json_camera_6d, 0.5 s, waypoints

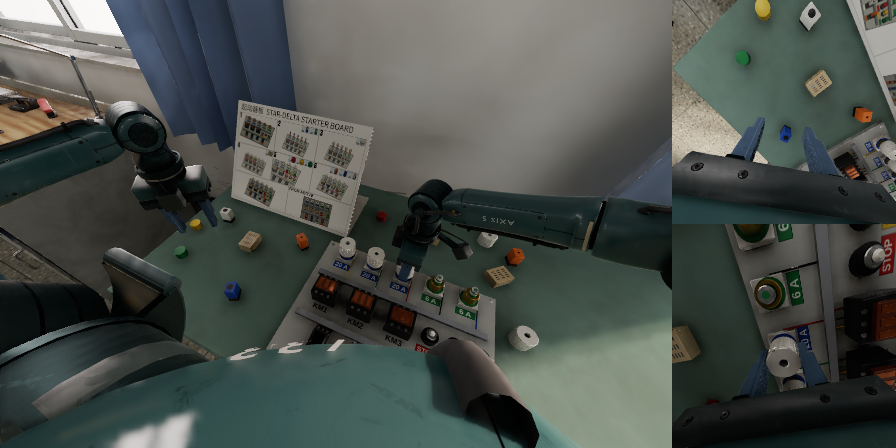R 165 102 584, 0 68 73, -42 66 -62, 38. L -292 -2 521, 2 67 74, 96 -21 17, 52. Base. Head 25 47. Camera 550, 0 -68 -73
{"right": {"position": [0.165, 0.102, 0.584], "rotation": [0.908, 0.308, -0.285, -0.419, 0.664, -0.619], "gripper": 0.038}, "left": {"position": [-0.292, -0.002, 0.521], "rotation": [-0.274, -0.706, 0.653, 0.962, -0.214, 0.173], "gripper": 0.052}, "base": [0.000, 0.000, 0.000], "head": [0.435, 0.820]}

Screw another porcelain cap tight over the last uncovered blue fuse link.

{"right": {"position": [0.165, 0.102, 0.584], "rotation": [0.921, 0.282, -0.270, -0.390, 0.676, -0.626], "gripper": 0.053}, "left": {"position": [-0.292, -0.002, 0.521], "rotation": [-0.274, -0.706, 0.653, 0.962, -0.214, 0.173], "gripper": 0.052}, "base": [0.000, 0.000, 0.000], "head": [0.435, 0.820]}
